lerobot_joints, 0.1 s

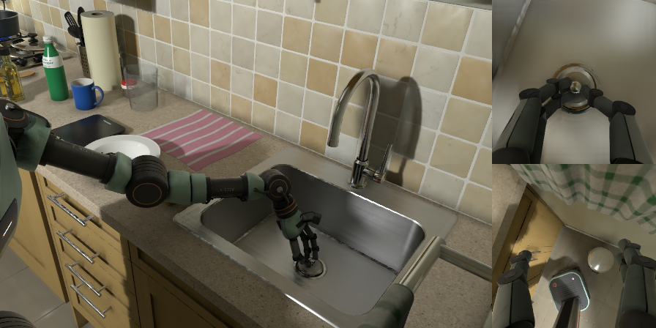R joints 13 109 134 -86 69 -25, 432 -365 1074, 43 -3 -90, -31 -94 -12, 126, tips 0 -75 146, 12 74 147, -12 74 147. L joints 53 9 33 -155 64 -133, 754 270 769, 43 -24 -87, -50 -86 -1, 10, tips 0 18 145, 12 -11 146, -12 -6 145. Torso joints 633. Camera 487 -561 1593, 9 84 -53, 100 -8 3
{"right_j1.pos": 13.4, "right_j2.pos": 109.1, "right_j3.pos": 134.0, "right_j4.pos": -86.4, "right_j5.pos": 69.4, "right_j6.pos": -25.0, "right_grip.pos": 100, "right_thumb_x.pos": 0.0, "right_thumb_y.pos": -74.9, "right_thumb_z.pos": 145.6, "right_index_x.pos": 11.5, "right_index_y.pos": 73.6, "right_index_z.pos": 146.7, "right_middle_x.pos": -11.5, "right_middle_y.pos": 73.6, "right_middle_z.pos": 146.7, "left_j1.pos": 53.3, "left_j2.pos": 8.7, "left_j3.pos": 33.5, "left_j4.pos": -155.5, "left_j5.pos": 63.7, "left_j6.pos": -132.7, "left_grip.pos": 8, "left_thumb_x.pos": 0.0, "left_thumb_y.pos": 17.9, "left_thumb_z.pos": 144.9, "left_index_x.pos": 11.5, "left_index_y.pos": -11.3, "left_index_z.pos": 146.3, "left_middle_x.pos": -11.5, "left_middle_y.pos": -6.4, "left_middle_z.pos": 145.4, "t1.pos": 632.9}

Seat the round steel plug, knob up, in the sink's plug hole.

{"right_j1.pos": 11.7, "right_j2.pos": 113.0, "right_j3.pos": 133.5, "right_j4.pos": -84.7, "right_j5.pos": 65.7, "right_j6.pos": -25.1, "right_grip.pos": 100, "right_thumb_x.pos": 0.0, "right_thumb_y.pos": -74.9, "right_thumb_z.pos": 145.6, "right_index_x.pos": 11.5, "right_index_y.pos": 73.6, "right_index_z.pos": 146.8, "right_middle_x.pos": -11.5, "right_middle_y.pos": 73.6, "right_middle_z.pos": 146.8, "left_j1.pos": 54.2, "left_j2.pos": 8.7, "left_j3.pos": 28.8, "left_j4.pos": -155.1, "left_j5.pos": 61.5, "left_j6.pos": -134.0, "left_grip.pos": 0, "left_thumb_x.pos": 0.0, "left_thumb_y.pos": -4.1, "left_thumb_z.pos": 134.9, "left_index_x.pos": 11.5, "left_index_y.pos": 7.5, "left_index_z.pos": 138.3, "left_middle_x.pos": -11.5, "left_middle_y.pos": 9.5, "left_middle_z.pos": 138.0, "t1.pos": 631.9}
